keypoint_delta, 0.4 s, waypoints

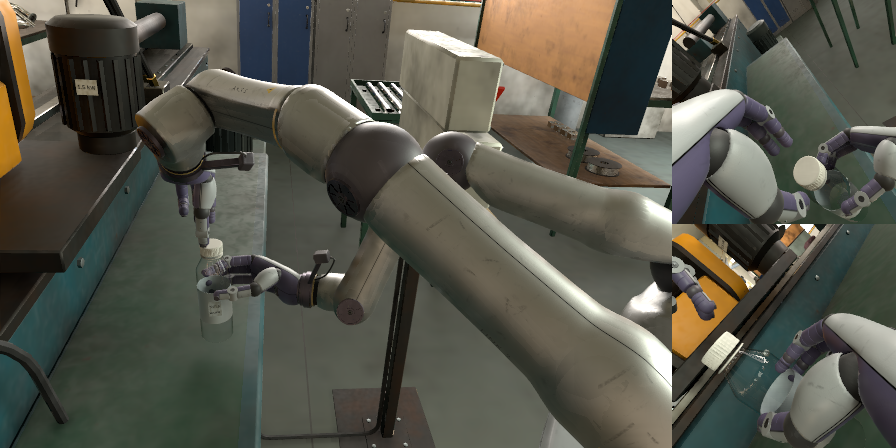R -178 522 770, -87 6 -48, -48 -1 88, 49, tips 19 19 137, 25 84 138, 6 84 138, -15 84 134. L -191 401 760, 1 100 7, 18 7 -98, 53, tips 17 -17 137, 26 -87 138, 5 -87 137, -11 -30 88. Camera 629, 3 45 89, 100 -7 0

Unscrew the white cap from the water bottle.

R500507499494501513508502487t501554477i497466490m500483495r500492499 L504532508508498498512504487t500495500i500502500m500502500r500500499
